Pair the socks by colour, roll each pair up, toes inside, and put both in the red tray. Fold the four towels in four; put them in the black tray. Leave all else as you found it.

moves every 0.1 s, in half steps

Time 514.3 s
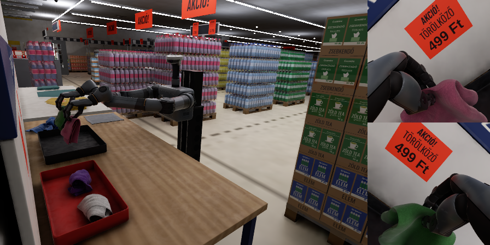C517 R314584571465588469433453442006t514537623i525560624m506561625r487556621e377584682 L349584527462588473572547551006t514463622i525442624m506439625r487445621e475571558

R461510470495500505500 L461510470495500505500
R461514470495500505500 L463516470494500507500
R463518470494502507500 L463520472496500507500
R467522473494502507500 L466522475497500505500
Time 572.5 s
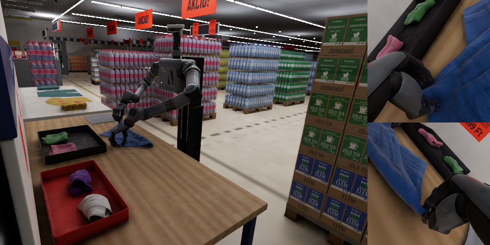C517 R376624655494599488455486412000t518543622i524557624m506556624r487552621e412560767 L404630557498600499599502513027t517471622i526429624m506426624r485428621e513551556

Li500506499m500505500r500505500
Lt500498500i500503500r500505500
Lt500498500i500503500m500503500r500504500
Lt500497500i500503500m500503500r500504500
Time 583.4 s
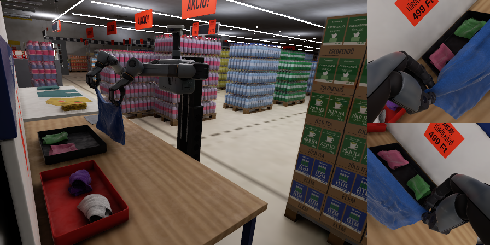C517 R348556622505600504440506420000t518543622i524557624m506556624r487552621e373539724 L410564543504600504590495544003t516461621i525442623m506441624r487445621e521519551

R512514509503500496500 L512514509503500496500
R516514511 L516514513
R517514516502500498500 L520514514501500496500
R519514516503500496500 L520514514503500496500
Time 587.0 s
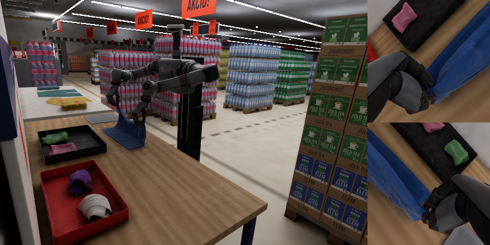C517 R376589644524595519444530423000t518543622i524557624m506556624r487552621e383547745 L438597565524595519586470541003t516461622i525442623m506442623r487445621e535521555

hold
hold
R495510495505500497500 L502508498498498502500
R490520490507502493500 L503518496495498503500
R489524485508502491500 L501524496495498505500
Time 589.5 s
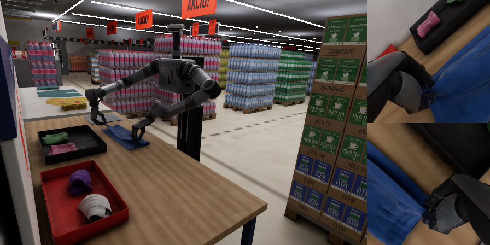C517 R357621625555571543454569445000t517543622i524557624m506556624r487552621e380557699 L432623556489599491582514555002t516460621i525442624m506441624r487445621e540544560

R493512493502502500500 L495510495497498505500
R495508497 L496506497497500504500
hold
R500500500500500500500
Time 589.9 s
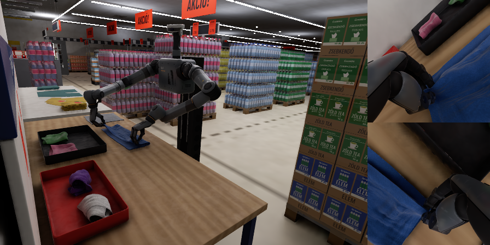C517 R356623624556571544453570446000t517543622i524557624m506556624r487552621e380557697 L431624555486598489582517555002t516460621i525441624m506441624r487445621e540546561

hold
hold
R496508497502498500500 L502506500500500502500
R493516494 L502512498499500506500
R493516494502500502500 L500514498499500506500
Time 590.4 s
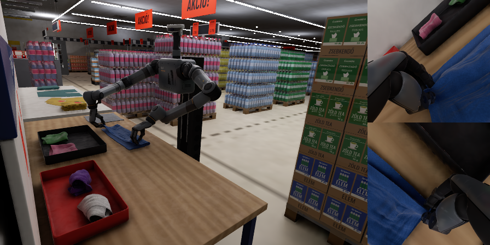C517 R355624623555570545454570446000t517543622i524557624m506556624r487552621e381557694 L431626555484598489581519555002t516460621i525441624m506441624r487445621e540547561

R493514496502500502500 L500512500499500504500
R495512497 L500508500
R496508497 L498504498500500502500
Rt501506498i500494498m500499499r500501500 Le496498497
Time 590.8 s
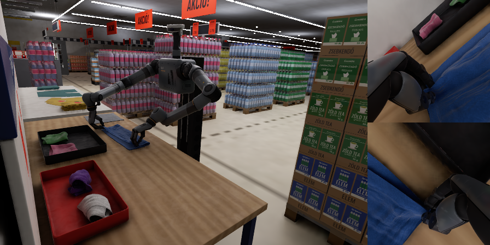C517 R354627622555571545453570447000t517543622i524557624m506556624r487552621e382557692 L431627555482598488581521555002t516460621i525441624m506441624r487445621e541549562

Rt500498500i500499499m500502500r500505500 L498500498500500500500
R500498500t499492502i500502500m500503501r499507500 L496500497500500498500
R498496502t499490502i500503500m500504501r499507500 L495502497501500496500
R500496502t500490502i500504501m500505501r500505500 L495500497503500496500t502495499i500505499m500502499r500499500
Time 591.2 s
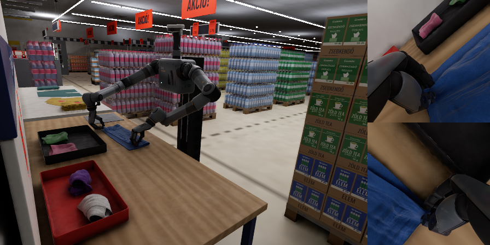C517 R354627622554571545453570447005t517537623i525558624m506558624r486558621e382557692 L430628554484598489581520555002t516460621i525441624m506441624r487445621e539549561

R500496500t500494501r500503500 L495498497503500496500t501503501i500499500m500499500r500495500
R500496500t500496500i500503500m500503500r500503500 L495500497503500496500t501509502i500496501m500497500r499493500
R500494500t500499500 L495500497503500496500t501509502i500496501m500496501r499493500
R500496500t500497500i500504500m500503500r500504500 L495500497503500496500t501511502i501493501m500494501r499493500
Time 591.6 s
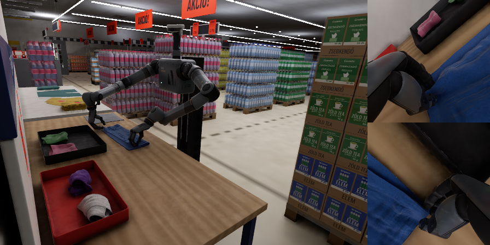C517 R354626622554571545453570447015t517531624i525562624m506562625r486562621e382557692 L429628554486599491582516555012t517467623i525438625m506438624r486439621e538548560

R498496500500500502500t500498500i500502500m500502500 L495500497501500496500t500505501i500497500m500497500r500497500
R498496498t500496500i500504500m500504500r500504500 L495500497501500496500t500506500i500495500m500495500r500495500
R498496498500498502500t500498500i500502500m500502500r500502500 L495500495503500496500t500501500i500499500m500499500r500499500
R498496500497498504500t500496500i500504500m500504500r500504500 L495498495t500505500i500495500m500495500r499494500
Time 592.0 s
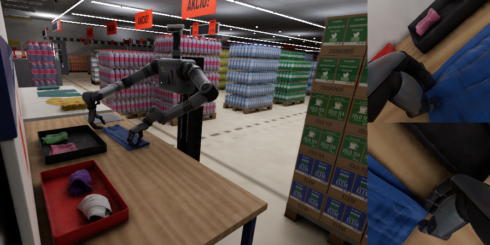C517 R354625622553571545452570446022t517527624i525566625m506566625r486566621e381557692 L428628553489599493582513555023t517473624i525433625m506433625r486433621e536547560

R498496500497500504500t500498500i500502500m500502500r500502500 L495498497502500498500t500502500i500498500m500498500r500498500
R498496500497502504500t500495500i500505500m500505500r500504500 L495500497501500496500t500506500i501494500m500494500r499494500
R498496498495500505500t500498500i500502500m500502500r500502500 L493500496501500496500t500501500i500499500m500499500r500499500
R498496498495500505500t500495500i500505500m500505500r500505500 L493500496t500506500i501494500m500494500r499494500
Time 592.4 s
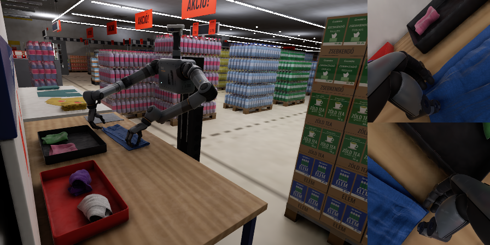C517 R353624622551575543450566444030t517524624i526570625m506570625r485570621e381557695 L426628552491599494582511556032t517477624i526429625m506429625r485429621e534547559

R498496500495500505500t500498500i500501500m500501500r500502500 L495500497502500498500t500501500i500499500m500499500r500499500
R500494500494500507500t500495500i500505500m500505500r500505500 L496500497503500496500t500507500i501494500m500493500r499494500
R502492500494500507500t500498500i500502500m500501500r500501500 L495498497503500496500t500502500i500499500m500499500r500499500
R502490500494500507500t500496500i500504500m500504500r500504500 L495496497503500496500t500505500i500495500m500495500r500495500
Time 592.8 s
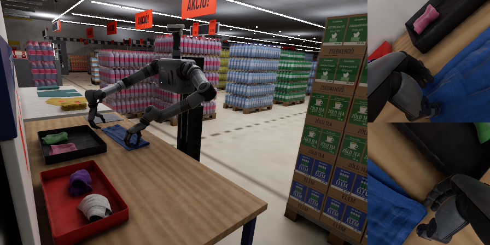C517 R353623621547579540447561442037t516520624i526574625m506574625r485574621e380557699 L425628551493600495583508556041t517482624i526424625m506424625r485424621e532547558

R502488502492500509500t500498500i500501500m500501500r500501500 L495492497503500496500
R504484503489500512500t500496500i500503500m500504500r500503500 L495486495503500496500
R503480505489500514500t500498500m500502500e493494543 L495482497503500496500i500499500
R505476505487500516500t500497500i500503500m500503500r500503500 L495478497503500496500t500501500
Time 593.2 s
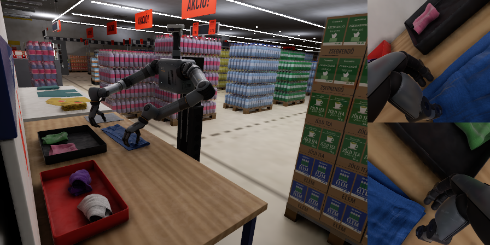C517 R353620622540585534442552437043t516517624i526576625m506577625r485577621e379557706 L424625551496600498583505556047t517485624i526422625m506421625r485422621e531545557

R507474506484500517500 L495474497501500494500
R509474508484500519500t500497500i500503500m500503500r500503500 L495474495501498494500
R509474508486500518500 L495474497503500496500
R505484505492500511500 L498484500
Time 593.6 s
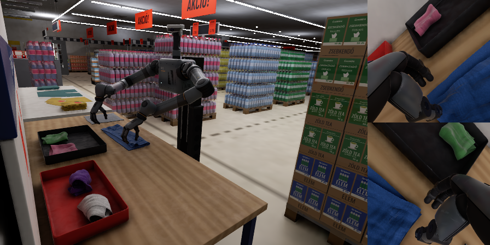C517 R354614623527593524436536432049t516514624i527579625m506580625r485579621e379557717 L423620550499600499583501556047t517485624i526422625m506421625r485421621e529541555

L500494500500500498500
hold
hold
hold
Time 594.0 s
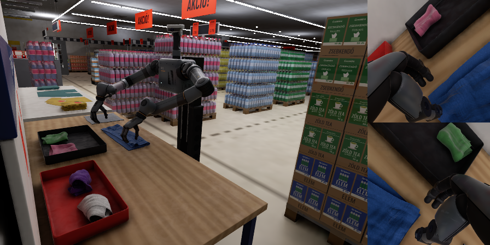C517 R354614623526594522435534432050t516514624i527580625m506580625r484580621e379557718 L423619550500600500583500556047t517485624i526422625m506421625r485421621e529540555

hold
L507506506502496498500
L512512509503492496500
L512516511503492496500
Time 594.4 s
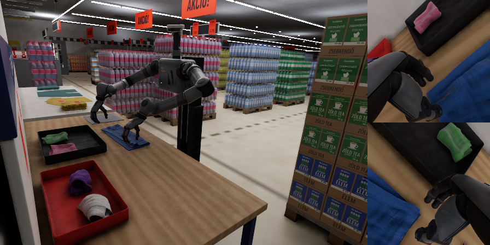C517 R354614623526594522435534432050t516514624i527580625m506580625r484580621e379557718 L425620551502600501581498559047t517485624i526422625m506421625r485421621e529541555

L510516510502494498500
L509514508502496498500
L507514506500496498500
L504516503e496502499
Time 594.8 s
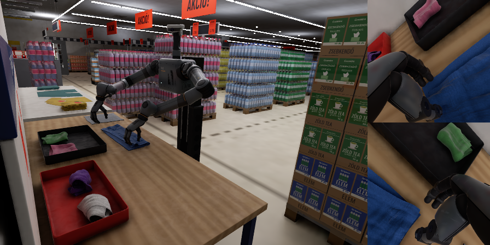C517 R354614623526594522435534432050t516514624i527580625m506580625r484580621e379557718 L427623553503600502579496562047t517485624i526422625m506421625r485421621e529543556

L502516502
L500514500
L500516500
L500514500
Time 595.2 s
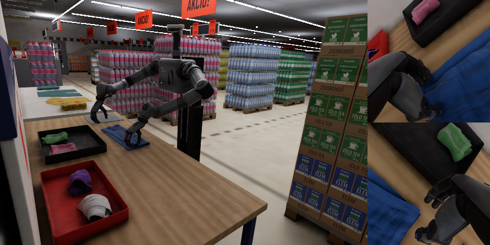C517 R354614623526594522435534432050t516514624i527580625m506580625r484580621e379557718 L427627553503600502578496562047t517485624i526422625m506421625r485421621e528544556

L500514500
hold
hold
hold
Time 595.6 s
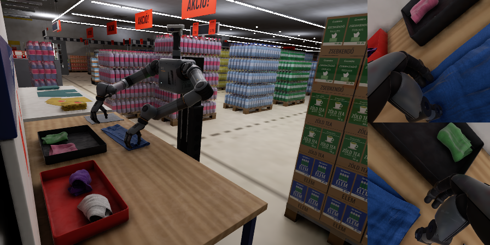C517 R354614623526594522435534432050t516514624i527580625m506580625r484580621e379557718 L426629553503600502578496562047t517485624i526422625m506421625r485421621e528545556

L502500502t500497500i500502500m500501500r500505500
L504500503t501491499i500505499m500503499r501506500
Lt501487498i499507499m500504499
L502500500t501486498i499508499m500505499r500504500
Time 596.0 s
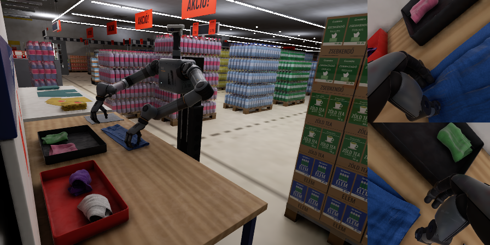C517 R354614623526594522435534432050t516514624i527580625m506580625r484580621e379557718 L427629553503600502578496562034t517476623i526427624m506424624r485427621e528545557

L502500500502500498500t500490498i500506499m500505499r500504500
L502500502t500493499i500505500m500505500r500504500
L502498502t500495499i500505500m500505500r500504500
Lt500496499r500504500
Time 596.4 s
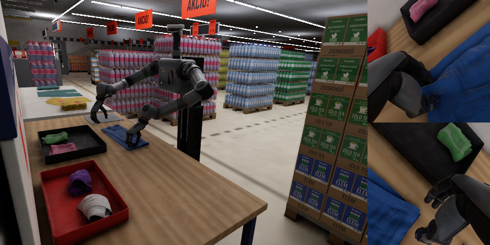C517 R354614623526594522435534432050t516514624i527580625m506580625r484580621e379557718 L427629553504600503578495562019t518467621i525434624m506430624r486432621e529545556

L504500501t500495499i500505499m500504500r500504500
L504500503r500504500
Lt500496500i500503500m500503500
L502500502i500503500m500503500r500503500
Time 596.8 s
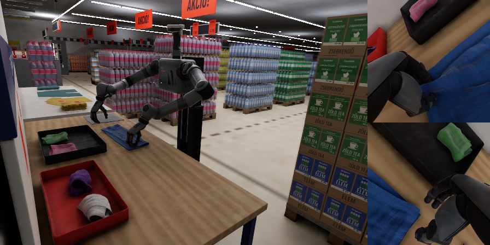C517 R354614623526594522435534432050t516514624i527580625m506580625r484580621e379557718 L428629554504600503578495562011t518463621i525438623m506434624r486436621e529545556

L502500502500500498500t500497500m500503500r500503500
Lt500497499i500504499m500503499r500503500
L502498502t500496499m500503499r500503500
L504500503m500503500
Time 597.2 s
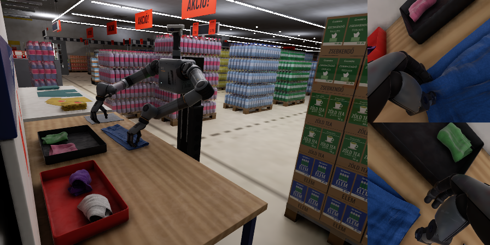C517 R354614623526594522435534432050t516514624i527580625m506580625r484580621e379557718 L428629554505600503578494562005t518461620i525440623m506437623r486439621e529545556

L504500501
Li500503499r500502500
L502498502t500497500m500502500
hold
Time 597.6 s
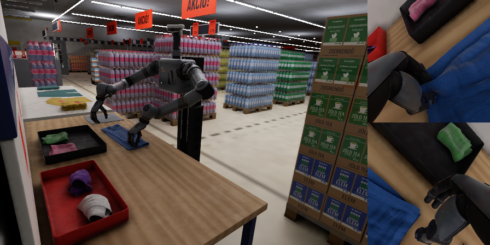C517 R354614623526594522435534432050t516514624i527580625m506580625r484580621e379557718 L429629555505600503578494562004t517460621i525440623m506439624r486441621e529544556

L502500500t500496499i500504499
Lm500502500r500501500
Lt501495498i500505499m500502499r500502500
hold
Lm500502499
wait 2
L498494498
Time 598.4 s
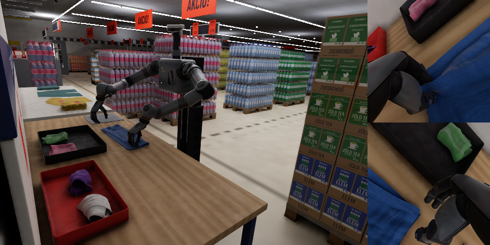C517 R354614623526594522435534432050t516514624i527580625m506580625r484580621e379557718 L429629555505600503578494562003t518460621i525441623m506440624r487444621e530544557

L497488495
L497488495
L495492493
L492496490
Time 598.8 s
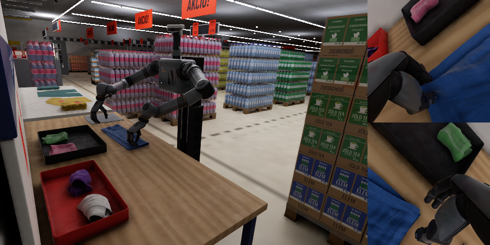C517 R354614623526594522435534432050t516514624i527580625m506580625r484580621e379557718 L428626553505600503578494562003t518460621i525441623m506440624r487444621e529543556

L488498487
L488500487
L489504492
L496506497495500505500
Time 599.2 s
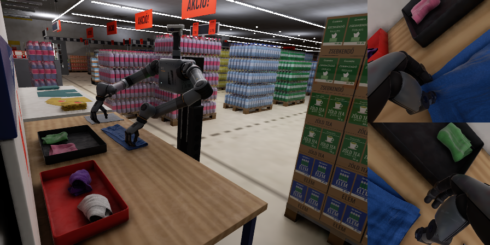C517 R354614623526594522435534432050t516514624i527580625m506580625r484580621e379557718 L426627551504600503578495562003t518460621i525441623m506440624r487444621e527544556

L504508503489500512500
L507510506489500516500
L507510506490500516500
L504506503494500509500
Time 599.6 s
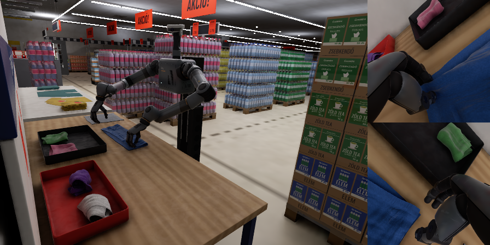C517 R355614623526594522435534432050t516514624i527580625m506580625r484580621e379557718 L427629551494600495578508562003t518460621i525441623m506440624r487444621e532548558

Lt500496499i500504499
L496500497t500497500
L496500497t500498500i500503500m500501500
L495500497500500498500t500501500i500501500m500501500r500498500
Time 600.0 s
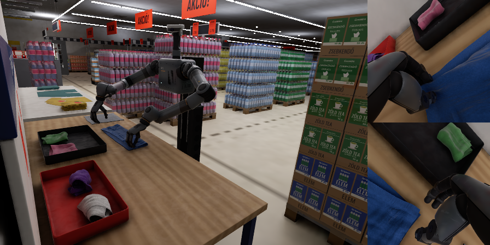C517 R354614623526594522435534432050t516514624i527580625m506580625r484580621e379557718 L426629551494600495578508562004t517461622i525441624m506440624r487444621e532548558

L495502495t500506501i500498500m500498500r500495500
L495502495502500498500t500511502i501493501m500495501r499491500
L495500495t499509502i500495501m500496501r499494500
L493500494502500498500t499513502i501493501m500493501r499492500
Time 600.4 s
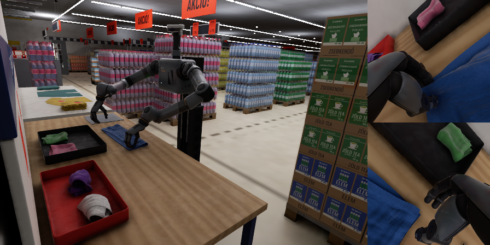C517 R354614623526594522435534432050t516514624i527580625m506580625r484580621e379557718 L425629550495600496578506562017t517469623i525436625m506436625r486436621e530548558

L493500494501500496500t499508501i500498500m500498500r500498500
L495500495501500496500t500512500i501494500m500494500r499494500
L495500495t500506500i500499500m500500499r500499500
L495500495502500498500t500510500i501494500m500494500r499494500
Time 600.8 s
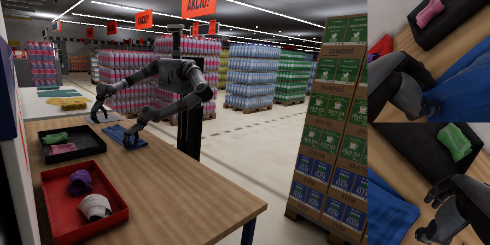C517 R354614623526594522435534432050t516514624i527580625m506580625r484580621e379557718 L423629549497600497578504562031t517479624i525431625m506431625r485431621e528548557

L495500497t500505500i500498500m500498500r500498500
L495502497t500509499i501493500m500493500r499493500
L495502497500500498500t500504499i500497500m500497500r500497500
L496500497t500508499i501494500m500493500r499493500
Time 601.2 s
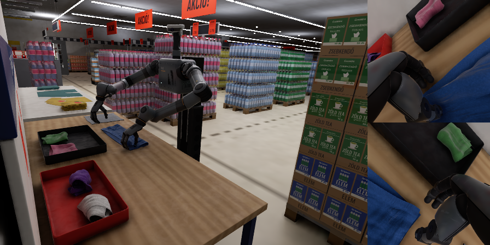C517 R354614623526594522435534432050t516514624i527580625m506580625r484580621e379557718 L422629548498600498578502562044t517486623i526426625m506426625r485425621e527548557

L496498497t500504500i500497500m500497500r500497500
L498496498t500505500i500496500m500496500r500496500
L498492500m500498500
L498486500t500501500
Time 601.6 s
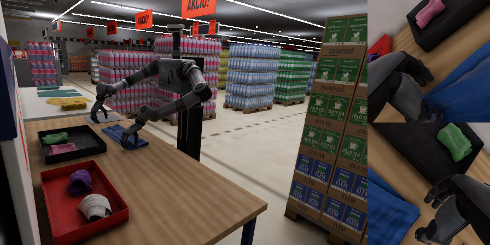C517 R354614623526594522435534432050t516514624i527580625m506580625r484580621e379557718 L422628548498600498578502562053t517491623i526422625m506421625r485421621e526548557

L498482500500500502500t500497501i500499500m500499500r500499500e501482494
L498478500t500496501i500499500e503482495
L500474498i500499500m500499500r500499500
L500470500498500502500t500498500
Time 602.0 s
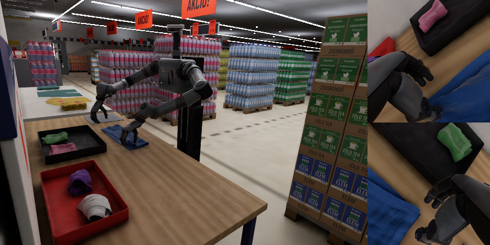C517 R354614623526594522435534432050t516514624i527580625m506580625r484580621e379557718 L421623547497600498578503562050t517487624i526421625m506420625r485420621e527544556

L500472500
L500484500
hold
hold
hold
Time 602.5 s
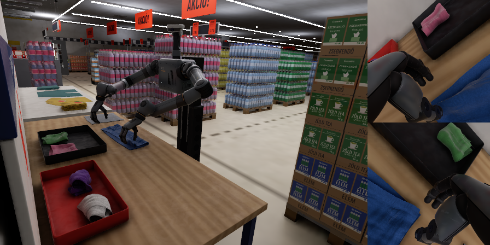C517 R354614623526594522435534432050t516514624i527580625m506580625r484580621e379557718 L421620547497600497578504562050t517487624i527421625m506420625r484420621e528543556

hold
hold
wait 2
L502498502500516500500i500499500m500499500r500499500
L505494505502530498500t500501500i500498500r500498500
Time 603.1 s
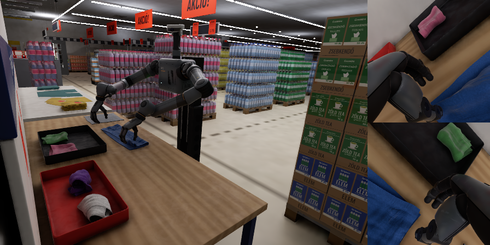C517 R354614623526594522435534432050t516514624i527580625m506580625r484580621e379557718 L421620548497600497583504555050t517487624i527420625m506420625r484420621e528542555

L509492504502534498500
L509492506502536498500t500502500i500498500m500498500
L509494506500536498500
L509496506501534496500r500499500
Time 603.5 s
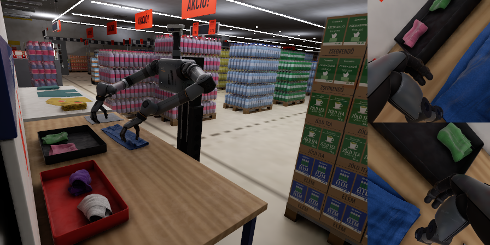C517 R354614623526594522435534432050t516514624i527580625m506580625r484580621e379557718 L423618549498600499595502531054t517488624i527418625m506418625r484418621e530535555

L507496507503534496500t500501500
L507496507502534498500t500501500i500499500m500499500r500498500
L509496506500534498500t500501500
L509496506500534498500t500502500i500498500m500498500r500498500
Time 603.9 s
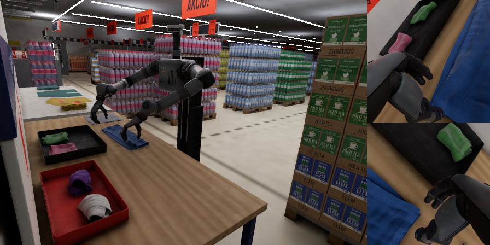C517 R354614623526594522435534432050t516514624i527580625m506580625r484580621e379557718 L425618551500600500600500506055t517489624i527417625m506417625r484417621e529528553

Re500500500 L507498507500532500500e481462494
Re500500500 L509500506500532500500e479462494
L509500506500532498500
L509500508500532498500
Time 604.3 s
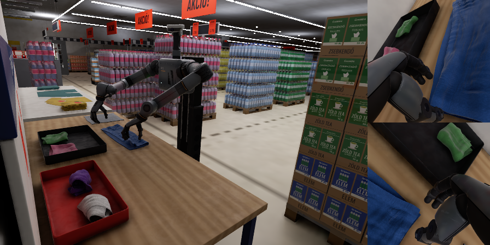C517 R354614623526594522435534432050t516514624i527580625m506580625r484580621e379557718 L427618552500600500598500481058t517490624i527416625m506416625r484416621e525521552

L509500508500532500500
L509502508500532500500
L508502510500532500500
L508502510500532498500t500501500
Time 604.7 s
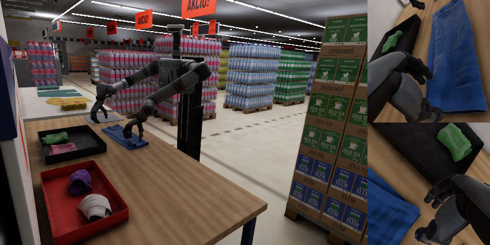C517 R354614623526594522435534432050t516514624i527580625m506580625r484580621e379557718 L429618554500600500591500458058t517490624i527416625m506416625r484416621e523519552

L506502509500532498500
L506504509500532500500
L508506510500532500500
L509506508500530500500i500499500m500499500r500499500
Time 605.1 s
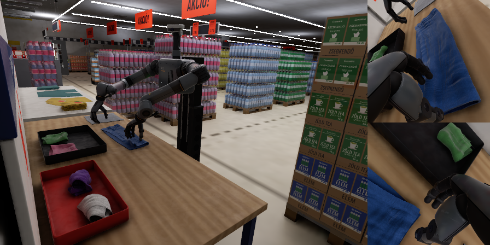C517 R354614623526594522435534432050t516514624i527580625m506580625r484580621e379557718 L430619556500600500578500438059t516491624i527416625m506416625r484416621e521523551

L509506508500530500500
L506506509500528500500
L505504505500518500500
hold
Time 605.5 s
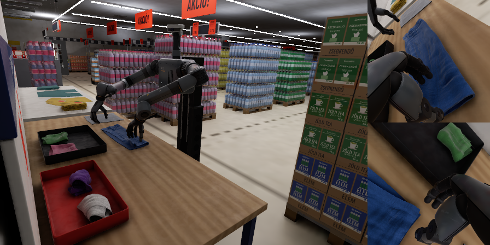C517 R354614623526594522435534432050t516514624i527580625m506580625r484580621e379557718 L432620558499600500567500426060t516491624i527415625m506415625r484415621e520526551

hold
hold
R494484521494494507500 L496504501e492494498
R485470542487490514500 L491508502500502498500t500499500r500501500e484502499
R481464553485488515500 L491508504i500501500m500501500e486510499
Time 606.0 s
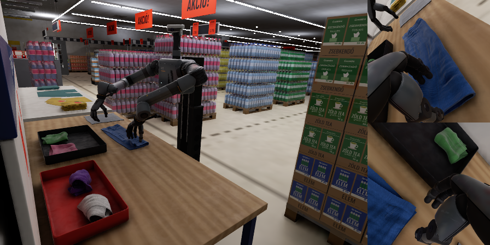C517 R353611627520596519436528428050t516514624i527580625m506580625r484580621e380555725 L431621557500600500566500425059t516491624i527415625m506415625r484415621e518526551

R480466555487486514500 L493508507500502500500i500499500m500501500e488510500
R481470553487484514500 L495510505i500501500e494504499
R481472553487484514500 L496510501i500499500
R482478556488484510500 L496510501500502500500t500496500i500502500m500501500
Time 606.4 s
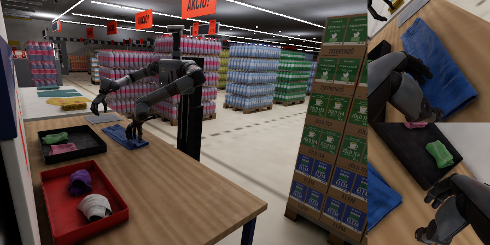C517 R348604639508599510443513419050t516514624i527580625m506580625r484580621e382550741 L429623559500600500566500425058t517491624i527416625m506416625r484416621e516527551

R480476555486484509500 L496506501t500499500r500501500
R480482559486482507500 L497510504t500496500m500501500r500506500
R480486559488482508500t501499500r500501500 L498510502t500501500r500501500
R480490559489482506500 L500512500
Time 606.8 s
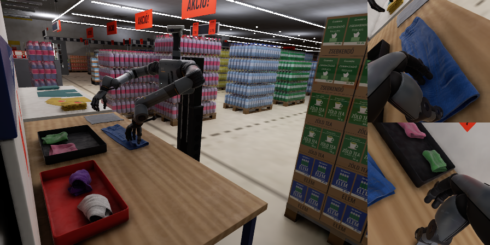C517 R343600651500600501454501411050t516514624i527580625m506580625r484580621e388540755 L428625559500600500565500424054t517488624i527417625m506417625r484419621e514529551

R481492561489482504500i500501500m500501500 L500512500
R481492563489480504500t500499500r500501500 L500510500
R480492565489478504500t500499500i500502500m500502500r500501500 L500510500
R478494565489478504500m500501500 L500510500
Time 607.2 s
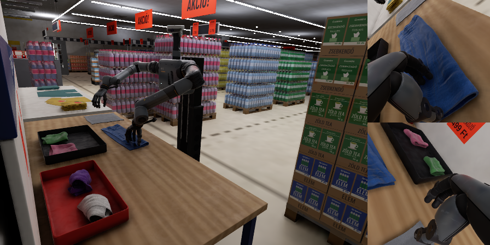C517 R339598664497600492469491405052t517513624i527581625m506581625r484581621e393525763 L429628559500600500565500424056t517489624i527417625m506417625r484417621e514530551

R478496565489478502500t500498500m500501500r500502500 L500512500
R480498567489476502500i500501500 L500512500
R481498561492476500500r500501500 L500510500
R490498537494484499500 L500508500
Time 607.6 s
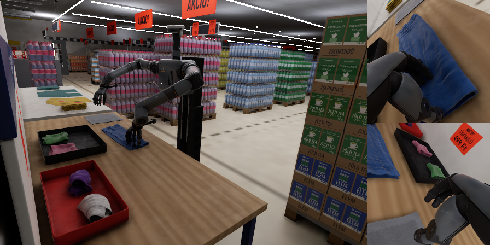C517 R334597678497599484485484402054t517511624i527582625m506582625r484583621e396520766 L428629559500600500565500424056t517489624i527417625m506417624r484417621e513531551

R498500512e498500500
Re496494497
hold
hold
